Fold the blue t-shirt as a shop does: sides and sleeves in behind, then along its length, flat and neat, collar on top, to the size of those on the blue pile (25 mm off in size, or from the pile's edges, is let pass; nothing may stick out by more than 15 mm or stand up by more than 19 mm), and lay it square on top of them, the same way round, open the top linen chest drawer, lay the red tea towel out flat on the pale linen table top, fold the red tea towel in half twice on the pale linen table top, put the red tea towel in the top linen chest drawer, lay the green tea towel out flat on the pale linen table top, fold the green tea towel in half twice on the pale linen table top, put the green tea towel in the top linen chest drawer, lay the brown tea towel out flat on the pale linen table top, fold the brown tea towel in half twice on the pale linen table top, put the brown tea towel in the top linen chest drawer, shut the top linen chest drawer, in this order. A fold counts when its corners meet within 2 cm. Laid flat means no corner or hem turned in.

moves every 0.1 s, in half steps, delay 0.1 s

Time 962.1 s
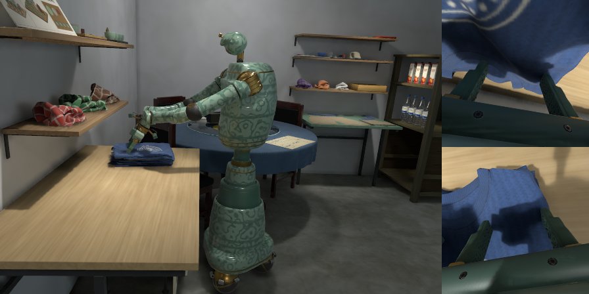C515 R371629732447584490481500598071e453578787 L379628691447584489519500402071e470567662

R506452517499500510500 L511452488499500510500
R508452521499500510495 L515456484499500510495
R512456528497500509500 L521460478497500509500
R512462531499500507500 L521462475499500507500
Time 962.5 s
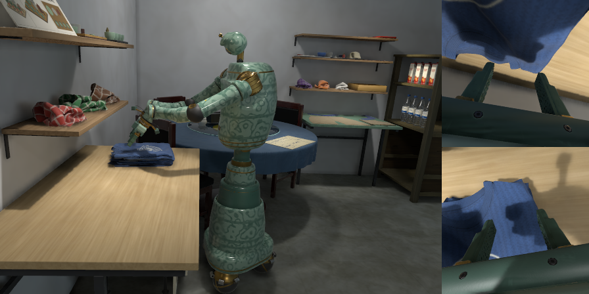C515 R373619737441580488481500598060e455580796 L382619687441580488519500402060e473567652

R508476521500500506500 L515476484
L506492494
hold
L500500500499500501500
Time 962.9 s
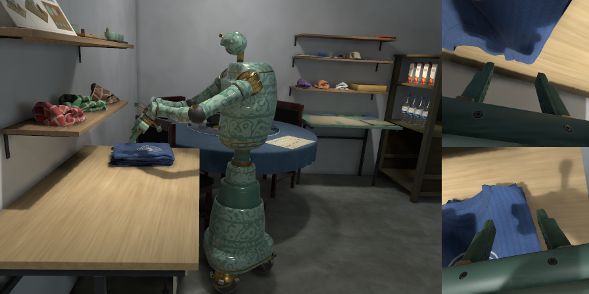C515 R374616739439579488481500598060e455580799 L384616685440579488519500402060e474567648

hold
hold
R536500506500500494500e516516509 L534500508501500493500
R570502511501500487497e527528521 L567502517503500489497
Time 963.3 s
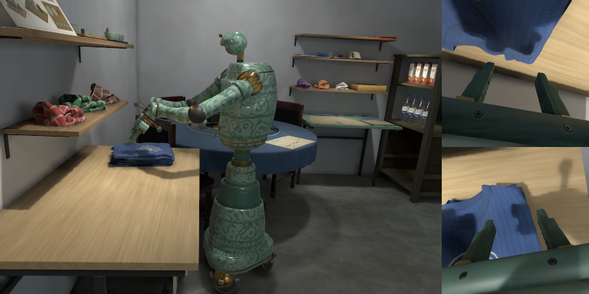C515 R376616740441580488481500598060e456581800 L387616686441580488519500402060e475568647

R584502513502500486500 L584502519502500486500
R585502512502500486500 L584502519502500486500
R584502513504500484500 L583504520504500484500
R584504513504500484496 L581504519504500484496
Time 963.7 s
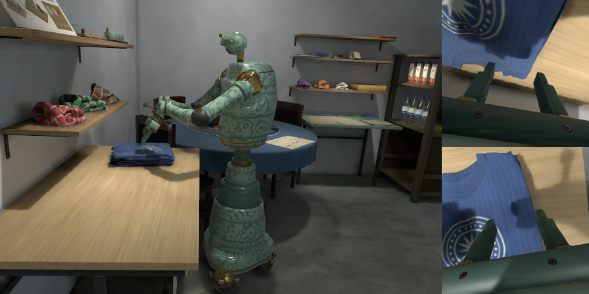C515 R394616742449585490481500598057e463587805 L404616690448585490519500402057e480571642

R585502512504500484500 L583502520502500483500
R585502512504502484500 L584502522501500484500
R587502513504502484500e531524508 L585502520501500484500
R587504513504500484497e533524506 L584504519504500484497
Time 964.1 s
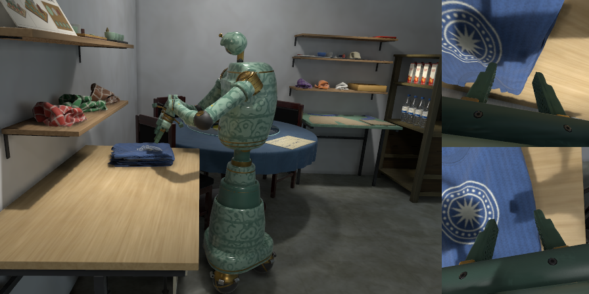C515 R411617745458590492481500598053e469592808 L421617694457590492519500402053e484574639

R585504512504500484500e533522506 L585504520504500484500
R578502511502500486500e528518505 L578502519501500484500
R551500507501500490500 L551502513
R520500502
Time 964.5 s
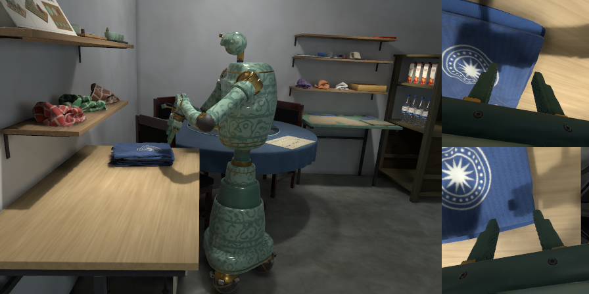C515 R426617747465593493481500598050e475595810 L436617698465594493519500402050e486575637

hold
R500500500501500499500
hold
hold
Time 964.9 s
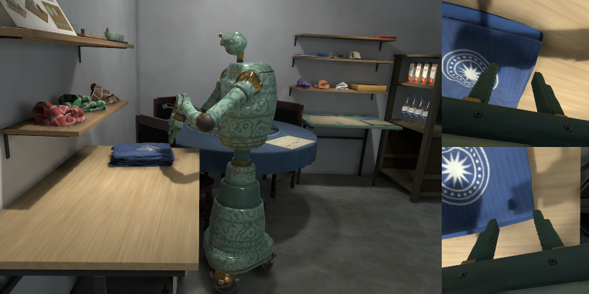C515 R427617747466594493481500598050e475595810 L436617698466594493519500402050e486575637

R499518499501500493497 L500516500501500493497
R496534499502500486494 L496532499502500486494
R494540497502500483500 L493538499504500484500
R496536499502500486497 L494536500504500484500
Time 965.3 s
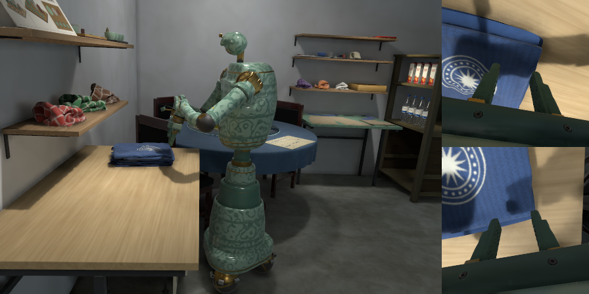C515 R426623747474596495481500598044e474595809 L435623698474596495519500402044e486576639

R497534500502500486500 L497532500504500484497
R499534501504500484497 L500532500504500484494
R500532500502500483500 L500530500504498484500
R501530499502500486500 L503530500502500486500
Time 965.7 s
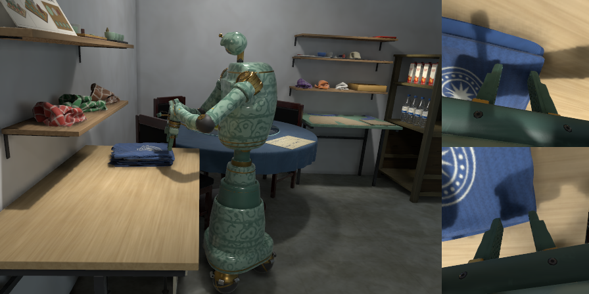C515 R425630747485599497481500598038e473595806 L435630698485599497519500402038e485577641

R501530499501500490500 L503530500503500491500
R501530501 L501530501501500496500
R501526501e513508495 L500526500
R500518500 L500518500
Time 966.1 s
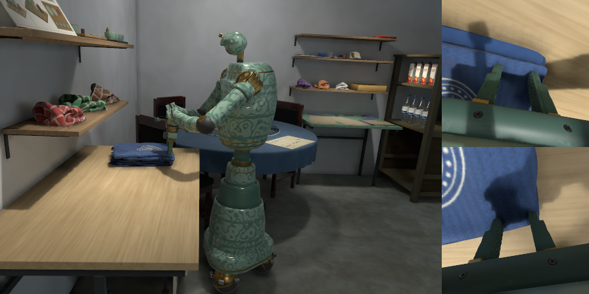C515 R426637747490599498481500598038e473596805 L435636698490599498519500402038e486579643

R501494499 L503494500
R500476500 L499474499
R486474498500500503500 L484474496500500503500
R472482492500500503503 L470484497499500504503
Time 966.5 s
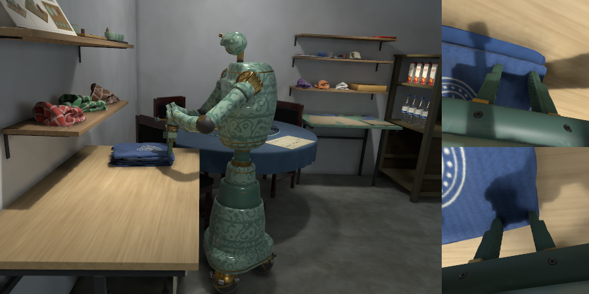C515 R424634747489599498481500598038e472595805 L434633698489599498519500402038e485578642

R463492490499500504500 L463492495499500504503
R460498490499500504500 L460498495
R473506494 L470506497500500503500
R484514496500500503497 L486514498
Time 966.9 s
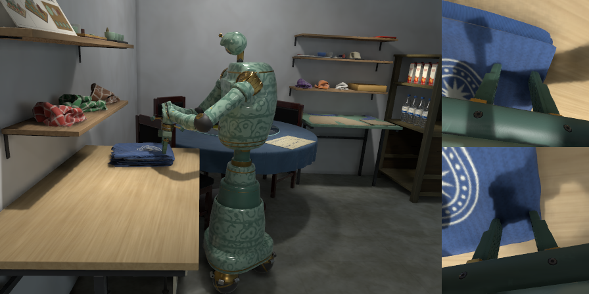C515 R417634745487599497481500598041e469593801 L426633697487599497519500402041e482577645

R496520499500500503509 L497520500
R500520500 L500520500499500501497
R500502500 L500500500
R497482500499500501504 L497482500501500501504
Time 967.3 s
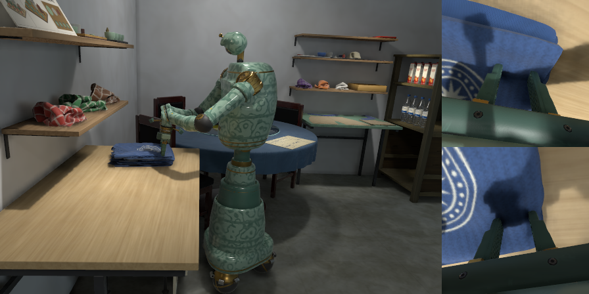C515 R416636745486599498481500598038e469593801 L426636697487599497519499402038e483578646

R479476496499500504500 L479476496502500504500
R457480493499500507500 L457480493499500507506
R440488490497500511500 L440488490497500511500
R435494490498500514500 L435496490498500514500
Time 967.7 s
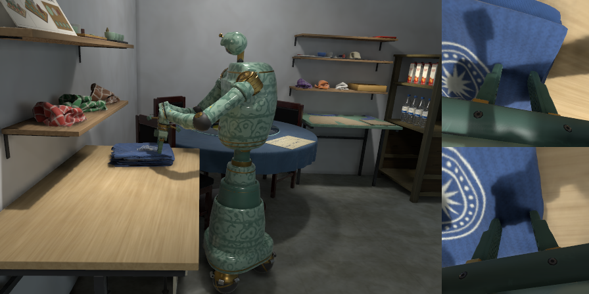C515 R408633743482598496481500598042e465590799 L418632695482598496519500402038e480575648

R449502493497500511500e487490482 L449504493497500511500
R469510495499500507503 L469510495499500507500
R486518498 L487518499
R496520499 L497520500
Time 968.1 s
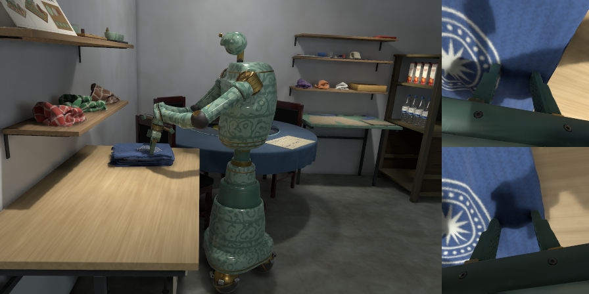C515 R401635742477597496481500598045e463589796 L410634694477597496519500402044e478575651

R500504500499500501497 L501506499
R500488500 L499488499499500501500
R489478497499500504500 L487478496499500504500
R473478494499500507500 L473478494499500507500
